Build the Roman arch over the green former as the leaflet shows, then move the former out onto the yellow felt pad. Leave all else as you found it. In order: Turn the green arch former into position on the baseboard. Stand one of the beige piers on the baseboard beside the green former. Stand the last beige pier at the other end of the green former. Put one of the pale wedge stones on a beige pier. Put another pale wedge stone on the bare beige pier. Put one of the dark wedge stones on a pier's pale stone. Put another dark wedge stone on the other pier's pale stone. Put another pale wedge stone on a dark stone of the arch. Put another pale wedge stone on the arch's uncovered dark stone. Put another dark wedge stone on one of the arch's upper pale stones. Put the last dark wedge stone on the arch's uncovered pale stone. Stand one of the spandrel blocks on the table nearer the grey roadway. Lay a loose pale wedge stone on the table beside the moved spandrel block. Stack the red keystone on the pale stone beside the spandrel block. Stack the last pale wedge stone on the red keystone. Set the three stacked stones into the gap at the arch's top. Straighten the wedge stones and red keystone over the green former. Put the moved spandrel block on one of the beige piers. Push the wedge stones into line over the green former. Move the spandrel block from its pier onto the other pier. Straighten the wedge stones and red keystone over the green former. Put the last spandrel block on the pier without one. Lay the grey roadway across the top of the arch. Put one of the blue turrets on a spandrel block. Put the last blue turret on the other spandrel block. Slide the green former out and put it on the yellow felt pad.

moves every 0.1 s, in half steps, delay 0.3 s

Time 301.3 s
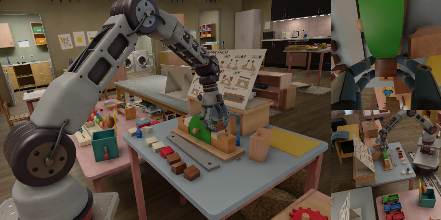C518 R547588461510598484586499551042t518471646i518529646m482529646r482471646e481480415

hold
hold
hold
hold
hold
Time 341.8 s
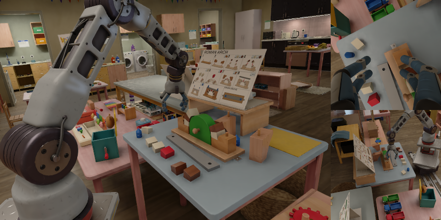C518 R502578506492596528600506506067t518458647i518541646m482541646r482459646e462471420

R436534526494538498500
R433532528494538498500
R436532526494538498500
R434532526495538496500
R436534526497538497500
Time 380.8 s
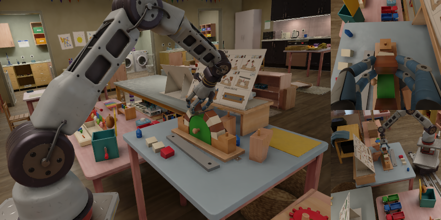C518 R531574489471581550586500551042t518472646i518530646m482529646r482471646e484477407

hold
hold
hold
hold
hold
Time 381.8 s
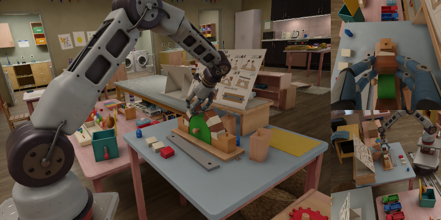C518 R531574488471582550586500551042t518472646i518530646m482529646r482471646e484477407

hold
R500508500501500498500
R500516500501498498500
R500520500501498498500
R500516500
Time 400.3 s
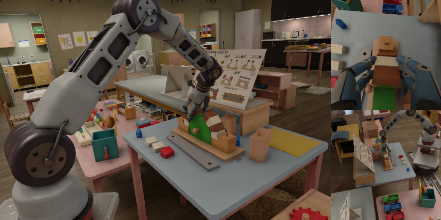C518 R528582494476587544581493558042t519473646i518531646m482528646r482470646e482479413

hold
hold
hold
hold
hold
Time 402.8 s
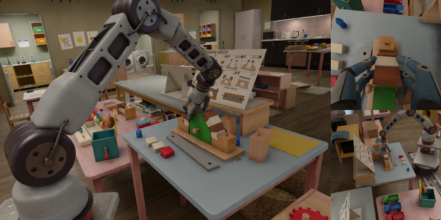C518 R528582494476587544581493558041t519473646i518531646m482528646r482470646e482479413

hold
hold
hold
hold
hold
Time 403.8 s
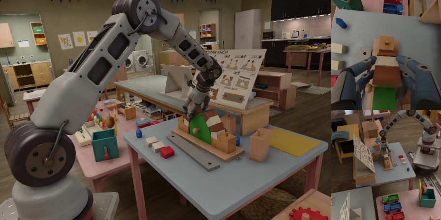C518 R528582494476587544581493558041t519473646i518531646m482528646r482470646e482479413

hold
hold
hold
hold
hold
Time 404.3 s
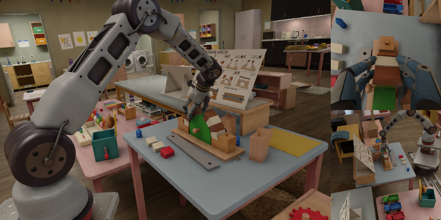C518 R528582494476587544581493558041t519473646i518531646m482528646r482470646e482479413

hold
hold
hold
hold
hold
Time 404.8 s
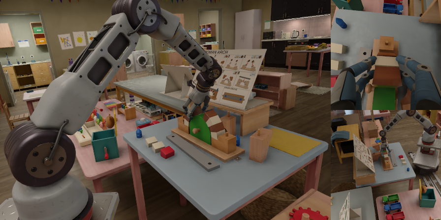C518 R528582494476587544581493558041t519473646i518531646m482528646r482470646e482479413

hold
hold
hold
Rt499513497i501479495m501481494r501521494
hold
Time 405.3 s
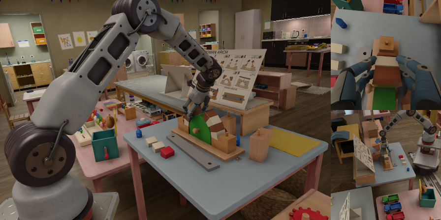C518 R528582494476587544581493558041t519473646i518531646m482528646r482470646e482479413

hold
hold
hold
hold
hold
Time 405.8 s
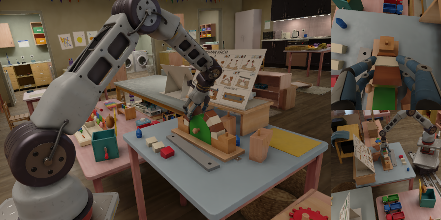C518 R528582494476587544581493558042t518473646i518531647m482528646r482470646e482479413

hold
hold
hold
hold
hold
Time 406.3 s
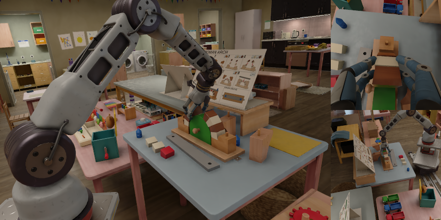C518 R528582494476587544581493558042t518473646i518531647m482528646r482470646e482479413

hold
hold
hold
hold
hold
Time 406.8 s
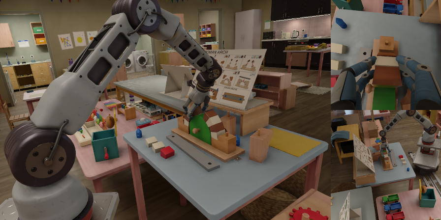C518 R528582494476587544581493558042t518473646i518531647m482528646r482470646e482479413

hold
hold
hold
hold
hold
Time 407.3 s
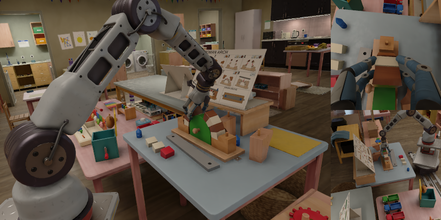C518 R528582494476587544581493558042t518473646i518531647m482528646r482470646e482479413

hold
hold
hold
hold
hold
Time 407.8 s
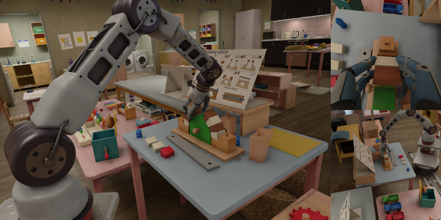C518 R528582494476587544581493558042t518473646i518531647m482528646r482470646e482479413

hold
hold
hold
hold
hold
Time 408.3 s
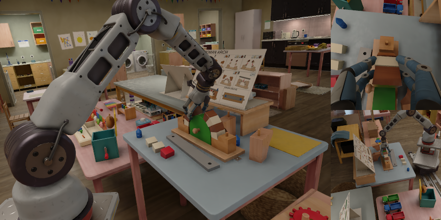C518 R528582494476587544581493558042t518473646i518531647m482528646r482470646e482479413

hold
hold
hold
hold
Rt500507498i500489498m500490498r500511498
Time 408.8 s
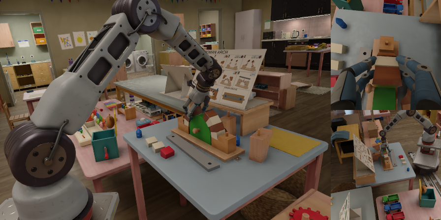C518 R528582494476587544581493558042t518473646i518531647m482528646r482470646e482479413

Rt500499500i500499500m500499500r500501500
Ri500501500m500501500r500499500
hold
Rt500499500m500501500r500499500
Ri500501500
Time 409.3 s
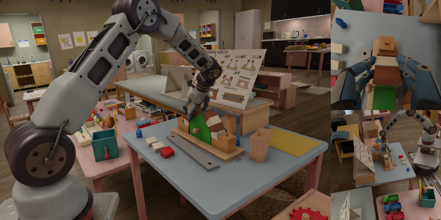C518 R528582494476587544581493558045t518471646i518532647m482530647r482468647e482479413

Rt500495500i500505500m500505500r500496500
Rt500491500i500509500m500508500r500492500
Rt500489500i500510500m500510500r500490500
R500496500i500506500r500493500
R500476500i500501500r500497500
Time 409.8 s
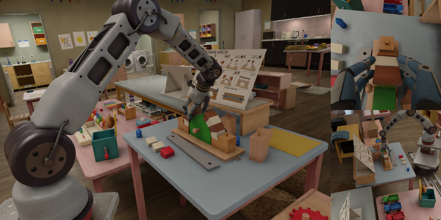C518 R528582494476587544581493558055t518466646i518537647m482534647r482464647e482479413

R500456500m500502500
R500438500500502500500
R502434501498506499500
R506442500493516502500
R511460497491524503500
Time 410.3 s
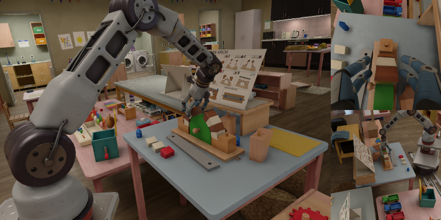C518 R528575494476587544582493557067t518459646i518542647m482541647r482458647e480476411

R520476496488532505500
R529482494487536502500
R533492493487536502500
R535494494489536503500
R538500493489536503500
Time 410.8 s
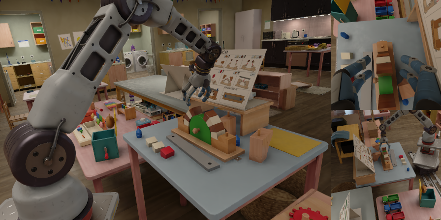C518 R532565493484590541592499538067t518459646i518542647m482541647r482458647e477473409

R535502494489538501500
R535504494491538502500
R533504493491538502500
R536506492492538500500
R535506494494538500500
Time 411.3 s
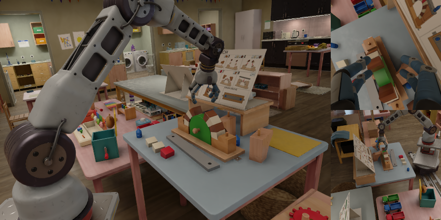C518 R541564491494593536600504506067t518459646i518542647m482541647r482458647e478474410

R535506494494538500500
R534508491494538498500
R533506493497538497500
R535508494497538497500
R535508494496538499500
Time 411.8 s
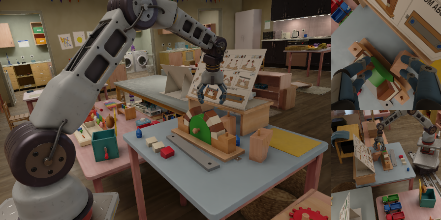C518 R551566489505595530596504472067t518459646i518542647m482541647r482458647e480477411

R533510493499538498500
R536510492499538496500
R533510493499538496500
R529514494501536498500
R525516495501532496500
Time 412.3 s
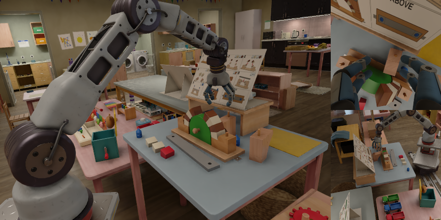C518 R561569487517595524579501439067t518459646i518542647m482541647r482458647e482479413

R516522496501522496500
R506524500501514498500
R502526501
R500526500
R500520500
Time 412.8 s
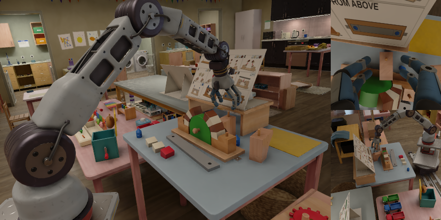C518 R566573486524595521565501424067t518459646i518542647m482541647r482458647e484482414

R500510500
hold
hold
hold
hold
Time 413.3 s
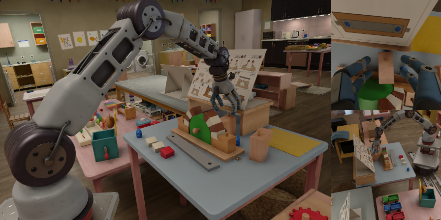C518 R566577486524595521564501423067t518459646i518542647m482541647r482458647e485483415

hold
hold
hold
hold
hold
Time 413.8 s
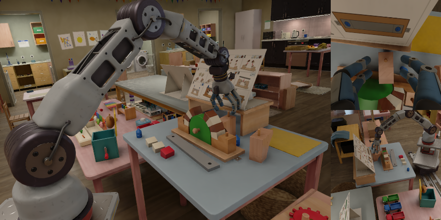C518 R566577486524595521564501423067t518459646i518542647m482541647r482458647e485483415

hold
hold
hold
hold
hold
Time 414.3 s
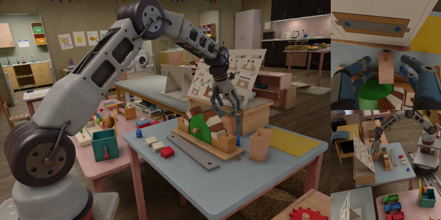C518 R566577486524595521564501423067t518459646i518542647m482541647r482458647e485483415

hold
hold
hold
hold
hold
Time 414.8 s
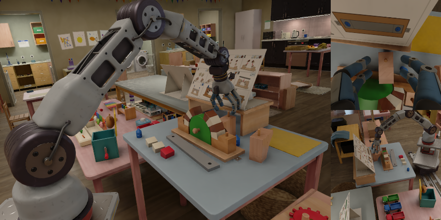C518 R566577486524595521564501423067t518459646i518542647m482541647r482458647e485483415

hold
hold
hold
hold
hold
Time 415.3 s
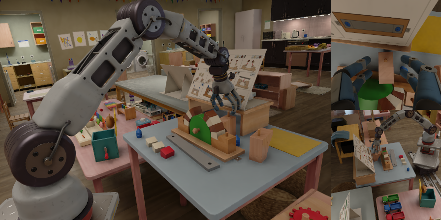C518 R566577486524595521564501423067t518459646i518542647m482541647r482458647e485483415

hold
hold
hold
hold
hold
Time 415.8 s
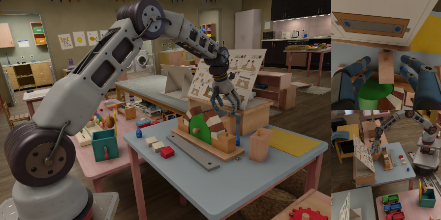C518 R566577486524595521564501423067t518459646i518542647m482541647r482458647e485483415

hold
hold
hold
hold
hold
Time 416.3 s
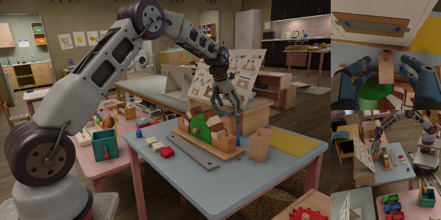C518 R566577486524595521564501423067t518459646i518542647m482541647r482458647e485483415

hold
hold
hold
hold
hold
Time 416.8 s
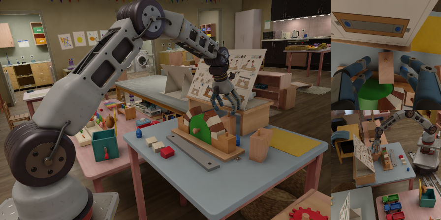C518 R566577486524595521564501423067t518459646i518542647m482541647r482458647e485483415

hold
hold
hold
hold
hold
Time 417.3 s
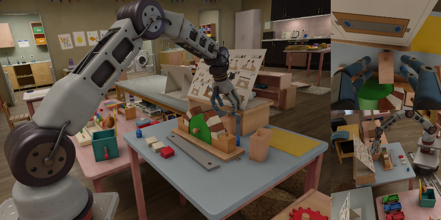C518 R566577486524595521564501423067t518459646i518542647m482541647r482458647e485483415

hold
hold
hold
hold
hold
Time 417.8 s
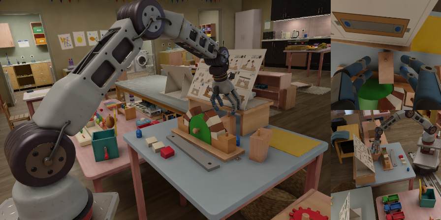C518 R566577486524595521564501423067t518459646i518542647m482541647r482458647e485483415

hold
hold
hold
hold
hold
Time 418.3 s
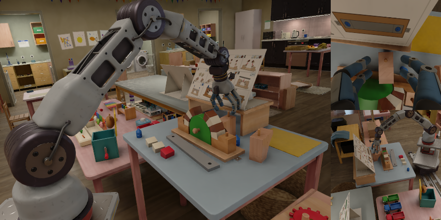C518 R566577486524595521564501423067t518459646i518542647m482541647r482458647e485483415

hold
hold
R500522500t500501500m500499500r500501500
R498544499t500504500i500496500m500496500r500504500
R498558499500502500500t500505500i500495500m500495500r500505500
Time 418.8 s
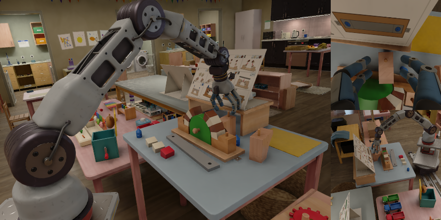C518 R566577486524595521564501423067t518459646i518542647m482541647r482458647e485483415

R500554500t500505500i500495500m500495500r500505500
R500550500t500505500i500495500m500495500r500505500
R500538500t500505500i500495500m500495500r500505500
R500524500t500505500i500494500m500495500r500505500
R500516500t500505500i500494500m500495500r500505500
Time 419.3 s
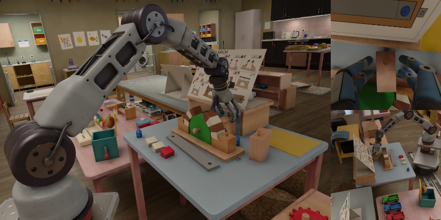C518 R566589486524595520563501423056t518465646i518536647m482536647r482464647e487488417

Rt500505500i500494500m500495500r500505500
Rt500499500i500498500m500495500r500505500
Rt500501500i500497500m500498500r500502500
Rt500512497i500482495m500483496r500516496
Rt500524492i500467487m500469488r500531488
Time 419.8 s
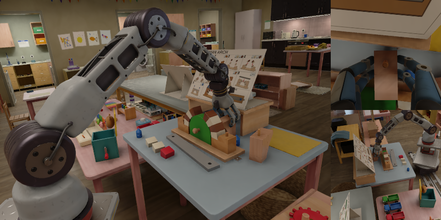C518 R566593486524595521563501423045t518470647i518531647m482530647r482469647e488489418

R503502497500498500500t500530488i500459480m500459481r500541481
R511498485498494499500i500460481r500540482
R521494467498490501500i500460482m500461482
R534488441498480501500
R545476426496474501500
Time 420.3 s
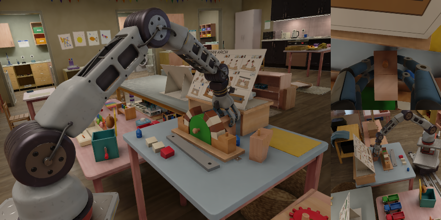C518 R567593485524595521565500424041t518472646i518528646m482528646r482471646e488489418

R541446433495470503500
R527414454495468503500
R516390476497466503500
R505386485497466503500
R489394480497468503500
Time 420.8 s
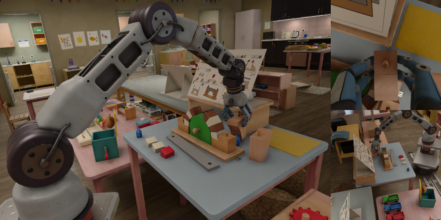C518 R575583470518596522580499440041t518472646i518528646m482528646r482471646e492486408

R475404465498468501500
R454436444498468501500
R439470425499466502500
R432502415499466502500
R432520415499468502500
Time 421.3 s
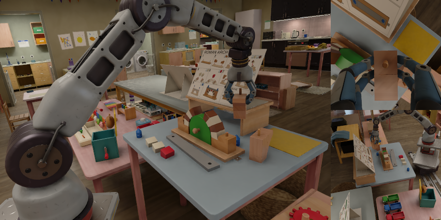C518 R571559462509597523594499466041t518472646i518528646m482528646r482471646e487475400

R433532419499468502500
R433536417499466502500
R435540418501466502500
R435538420501466502500
R435540420501468502500
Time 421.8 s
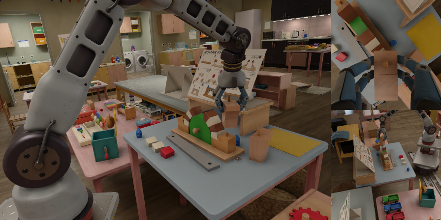C518 R552565438501597525600500499041t518472646i518528646m482528646r482471646e476463387

R435538420501468502500
R433538417504466501500
R435540420504466501500
R438542423504468501500
R446544431504470501500
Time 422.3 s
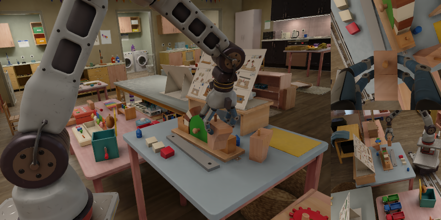C518 R535575417492596527596500528041t518472646i518528646m482528646r482471646e470457378

R456544445504474501500
R468546461502480501500
R482538478502486501500
R493528489
R499516498500496500500
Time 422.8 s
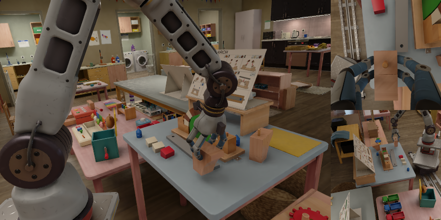C518 R524586404486595527588499547041t518472646i518528646m482528646r482471646e470457372

R498508499
hold
hold
hold
hold
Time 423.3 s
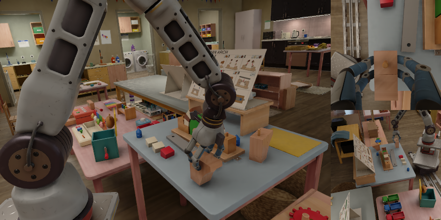C518 R522590402485595527586499551041t518472646i518528646m482528646r482471646e473458372

hold
hold
hold
hold
hold
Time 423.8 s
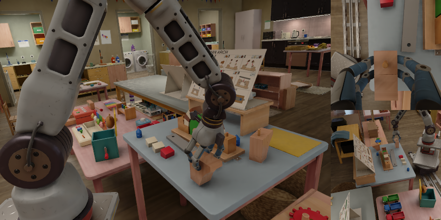C518 R523590402485595527586499551041t518472646i518528646m482528646r482471646e473458372

hold
hold
hold
hold
R501504498499500502500
